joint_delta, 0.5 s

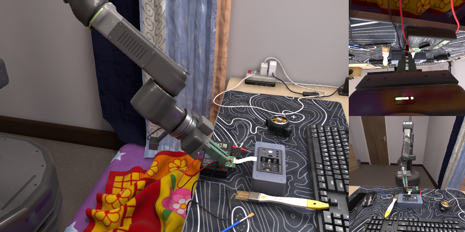R joints 1 78 50 63 15 -74, 842 14 513, 69 23 -69, -30 95 1, 7. Torso joints 258. Camera 922 -655 1021, -25 82 -51, 96 28 -1

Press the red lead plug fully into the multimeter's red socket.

R502519486517499481493
